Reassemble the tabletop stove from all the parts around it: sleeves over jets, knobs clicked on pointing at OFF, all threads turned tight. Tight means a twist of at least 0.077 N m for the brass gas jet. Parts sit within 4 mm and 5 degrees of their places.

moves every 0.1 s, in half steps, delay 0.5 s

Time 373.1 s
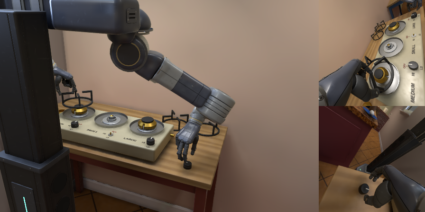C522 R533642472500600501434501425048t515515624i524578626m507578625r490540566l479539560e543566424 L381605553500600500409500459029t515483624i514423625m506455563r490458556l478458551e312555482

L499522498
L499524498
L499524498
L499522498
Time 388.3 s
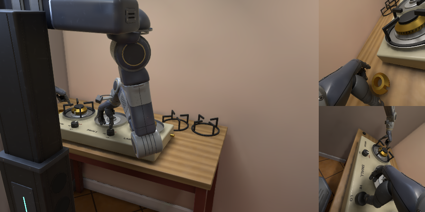C522 R440627510501600500427501569045t515517624i523577625m506577625r490540566l478539560e491602428 L355641594500600500413500451071t515513623i515396624m506456574r490460566l478461559e333566512

hold
R503502497
R503506497
R500510496
R500512496
R500514496
R501518497
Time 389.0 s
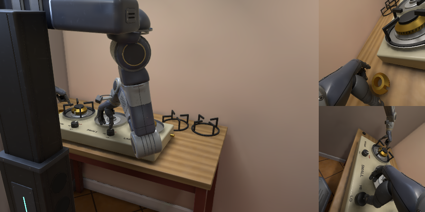C522 R441627510501600500427501569045t515517624i523577625m506577625r490540566l478539560e491602428 L355641594500600500413500451071t515513623i515396624m506456574r490460566l478461559e333566512

R502524499t502499501
R503528501
R503532501t504497502
R501534504
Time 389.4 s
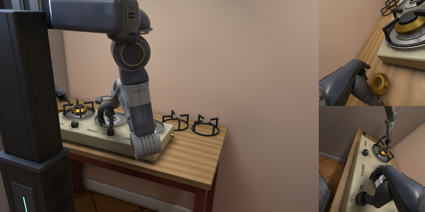C522 R441628510501600501427500569044t514518624i523577625m506577625r490540566l478539560e490602427 L355641594500600500413500451071t515513623i515396624m506456574r490460566l478461559e334566512

R503500501t506495502
R501500504
Rt505493502
Rt500499500
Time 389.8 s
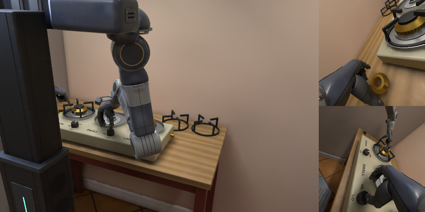C522 R441628509502600500427501569042t512520623i523577625m506577625r490540566l478539560e490602427 L355641594500600500413500451071t515513623i515396624m506456574r490460566l478461559e334566512

Rt498500500
hold
Rt497501500
hold
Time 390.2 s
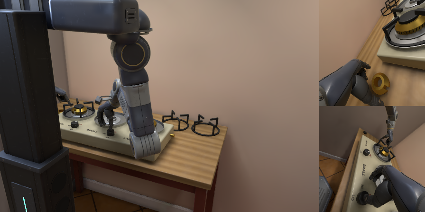C522 R441628509502600499427502569046t518516625i523577625m506577625r490540566l478539560e490603427 L355641594500600500413500452071t515513623i515396624m506456574r490460566l478461559e334566512

Rt497501500
hold
Rt496502499
hold
Rt495503499
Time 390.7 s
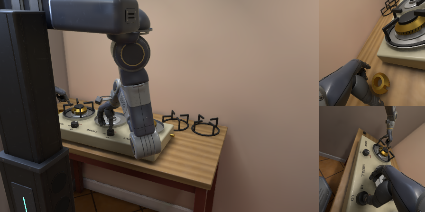C522 R440628509501600500427501569047t517515625i523577625m506577625r490540566l478539560e490602427 L355641594500600500413500451071t515513623i515396624m506456574r490460566l478461559e334566512

Rt496503500
Rt496503500
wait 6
Rt498503500
hold
hold
Rt499502500
hold
Rt500501500
hold
hold
Rt500501500
hold
Li501498500m500500504
Rt501501500 Li504498499m499497520
Li507498500m498476542
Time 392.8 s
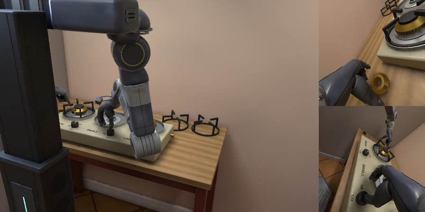C522 R441628509501600500427501569044t514517624i523577625m506577625r490540566l478539560e490602427 L355641594500600500413500451071t515513623i515396624m506456574r490460566l478461559e334566512

Li507499500m499453544
Lm501448530
Lm502461510
Rt501500500 Li501500500m501478502
hold
Lm500495500
